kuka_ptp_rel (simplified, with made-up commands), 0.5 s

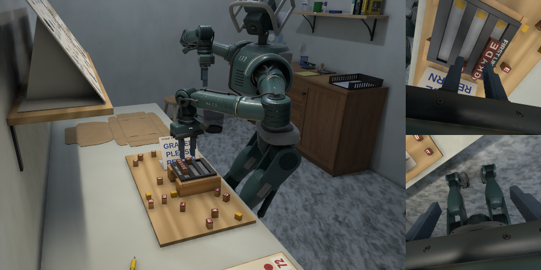R joints 105 24 -74 125 -66 99 -76, 272 -50 290, 0 0 -100, 0 -100 0, 110. L joints 63 81 -66 120 85 -90 -24, 360 366 124, 0 1 -100, 88 47 0, 32. Torso joints 384. Base. Camera 386 1398 628, -7 -92 -39, -100 7 1

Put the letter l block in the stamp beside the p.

L: PTP_REL {A1 -4.43, A2 5.06, A3 -0.33, A4 -17.71, A5 1.87, A6 6.68, A7 11.80}
